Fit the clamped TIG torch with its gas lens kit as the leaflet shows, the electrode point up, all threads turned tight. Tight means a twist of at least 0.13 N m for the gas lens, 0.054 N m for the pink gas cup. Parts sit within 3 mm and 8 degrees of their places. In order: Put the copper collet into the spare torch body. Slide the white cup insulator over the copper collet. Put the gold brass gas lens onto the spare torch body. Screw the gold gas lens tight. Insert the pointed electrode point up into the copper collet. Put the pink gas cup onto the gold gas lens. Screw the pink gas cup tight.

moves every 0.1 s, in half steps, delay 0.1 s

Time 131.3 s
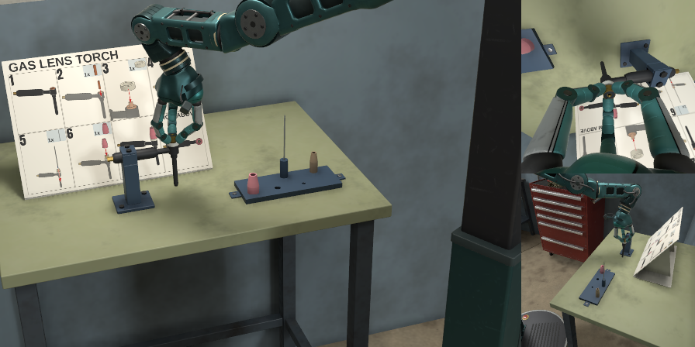C527 R454686659482598511410479537012t500487651i513508652m487508652e504613626

R494498502486600507500t500521488i471484477m529483478
R492498503484600503500
R493498505485598499500
R493498505484596497500
R495498504488582496500
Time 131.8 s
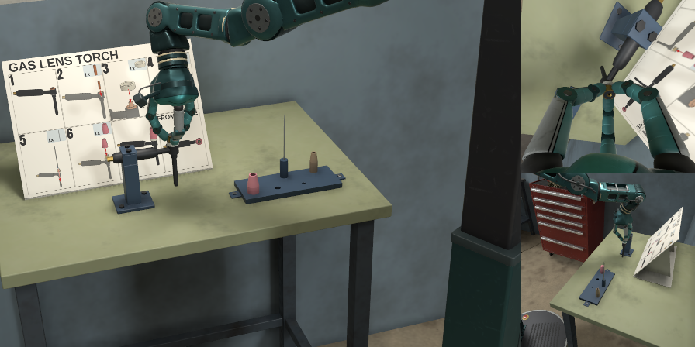C527 R454686659492599513477486596012t500487651i513508652m487507652e506612631

R495496504492566496500
R497498503495558498500
R497498503496556501500i471485478
R499496503499556503500
R499496503501556502500
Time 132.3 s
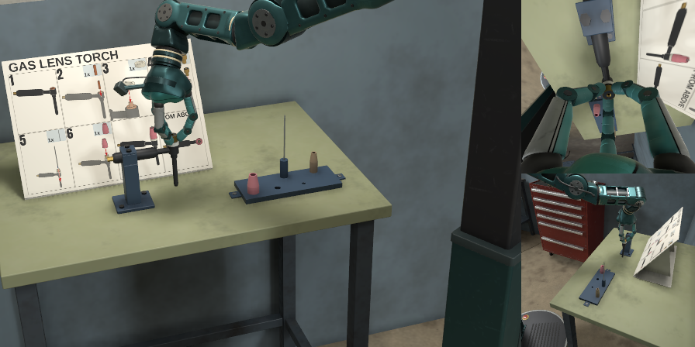C527 R453686659503600506539493592012t500487652i513507652m487508652e510617632

R499498503500556500500
R499498503500556500500i472485479
R499498503501556502500
R499498503501556502500
R499498503500556500500
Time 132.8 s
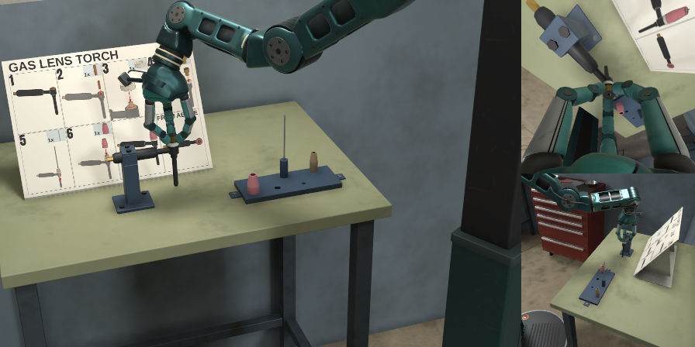C527 R453686660505600504580493560012t500486652i513507652m487508652e516628627

R499498503502556499500
R503498501502556499500
R504498501500556500500
R504498499500550500500t500519489i472486479
R504498499500540500500i472486480m531482477
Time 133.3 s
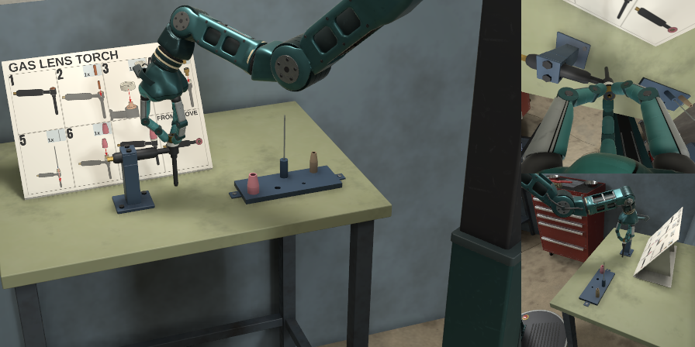C527 R453686660507600501599493512012t500488651i512507651m485509653e520634622

R502498499500522500500i472486479m531482475
Rt500521488i472486480m531482476
Ri472486480
Ri472486479
Ri472486479
Ri472486479
R502498499i472486480
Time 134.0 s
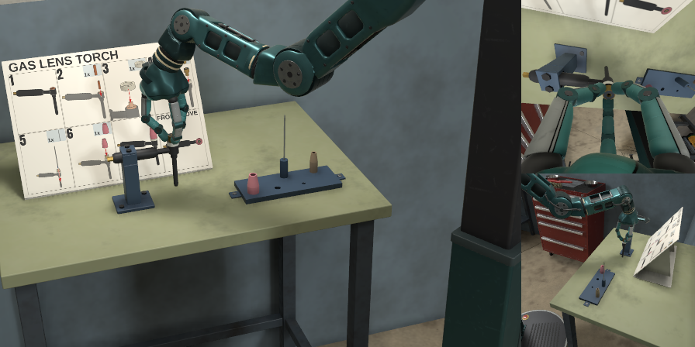C527 R453686660506600500600493495012t500487652i513507651m486508652e520635621

Ri471487480
Ri471487480
Ri471487480
Rt499521488i471487480
Rt499521488i471487480
Rt500511495i484493492m517490490
Rt500501500i499500500m501500500
R502498499500498500500t500499500i501500500m499500500
